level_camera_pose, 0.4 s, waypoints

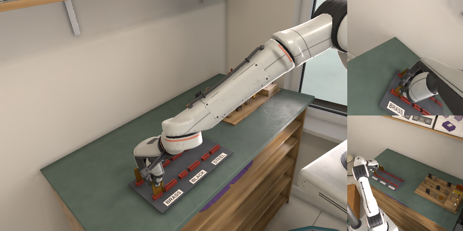R -127 582 582, -1 100 8, -69 -7 72, 0, tips 21 55 176, 34 74 178, 8 75 178, -14 61 79, -31 59 72. Base. Camera 671, -6 51 86, 99 11 0
R468645395499600508431493572000t500500500i500500500m500500500r500500500l500500500 B500500500

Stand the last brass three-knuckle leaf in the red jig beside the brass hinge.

R469647396497600506431494572000t502519494i497490496m500492496l501500500
